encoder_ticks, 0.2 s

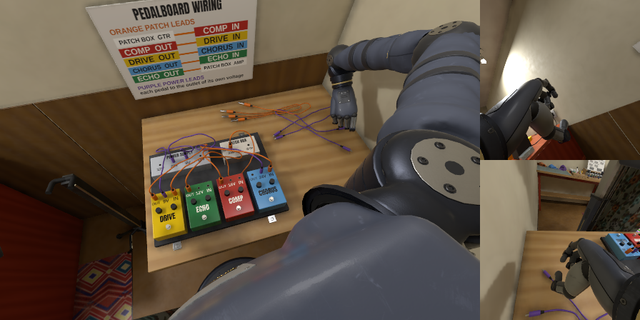R joints 87 74 -127 60 -70 99 37, 273 -634 119, -32 -30 -90, -68 73 0, 11, tips 17 29 106, 18 66 108, 6 44 74, -10 40 66, -21 39 59. L joints -1 65 -13 139 153 49 -98, 520 285 368, 86 0 -50, -50 0 -86, 33, tips 15 -13 110, 15 -80 110, 7 -43 74, -10 -40 66, -21 -39 60. Torso joints 795. Base. Head -36 58. Camera 106 -41 671, 43 -31 -85, -59 -81 0
3039,2886,601,2734,1248,3178,2464,11,17,29,106,18,66,108,6,44,74,-10,40,66,-21,39,59,2033,2783,1902,3632,3786,2604,936,33,15,-13,110,15,-80,110,7,-43,74,-10,-40,66,-21,-39,60,795,0,0,2048,1637,2710

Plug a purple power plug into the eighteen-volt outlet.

2906,2835,654,2659,1280,3121,2432,8,17,28,106,18,65,108,6,44,75,-10,40,67,-21,39,60,2029,2781,1903,3631,3781,2602,938,34,15,-13,110,15,-81,110,7,-43,74,-10,-40,66,-21,-39,60,796,0,0,2048,1639,2709
